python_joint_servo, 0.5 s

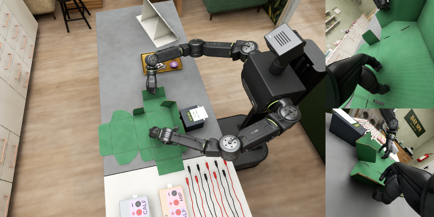R joints 72 38 -63 56 111 -74 -67, 624 -215 58, 4 15 -99, 23 96 16, 8, tips 15 25 91, 15 54 92, 5 37 62, -8 34 55, -18 33 50. L joints 87 20 -103 56 112 -43 -28, 662 60 15, 1 0 -100, -58 82 0, 47, tips 12 -10 104, 20 -70 105, 5 -69 105, -8 -34 55, -17 -33 50. Torso joints 611. Base. Camera 679 547 1156, -6 -50 -86, -98 20 -4
right.servo_j([1.258, 0.662, -1.098, 0.975, 1.938, -1.300, -1.171])
right.gripper.move(0.008)
right.move_thumb(0.015, 0.025, 0.091)
right.move_index(0.015, 0.054, 0.092)
right.move_middle(0.005, 0.037, 0.062)
right.move_ring(-0.008, 0.034, 0.055)
right.move_little(-0.018, 0.033, 0.050)
left.servo_j([1.527, 0.355, -1.794, 0.984, 1.956, -0.745, -0.485])
left.gripper.move(0.047)
left.move_thumb(0.012, -0.010, 0.104)
left.move_index(0.020, -0.070, 0.105)
left.move_middle(0.005, -0.069, 0.105)
left.move_ring(-0.008, -0.034, 0.055)
left.move_little(-0.017, -0.033, 0.050)
torso.move(0.611)
base.move(0.000, 0.000, 0.000)

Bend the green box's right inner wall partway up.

right.servo_j([1.280, 0.668, -1.097, 1.029, 1.928, -1.303, -1.105])
right.gripper.move(0.000)
right.move_thumb(0.015, 0.037, 0.085)
right.move_index(0.017, 0.042, 0.086)
right.move_middle(0.005, 0.037, 0.059)
right.move_ring(-0.008, 0.034, 0.052)
right.move_little(-0.017, 0.033, 0.048)
left.servo_j([1.500, 0.351, -1.795, 0.969, 1.957, -0.734, -0.503])
left.gripper.move(0.049)
left.move_thumb(0.015, -0.008, 0.105)
left.move_index(0.020, -0.068, 0.105)
left.move_middle(0.005, -0.071, 0.107)
torso.move(0.610)
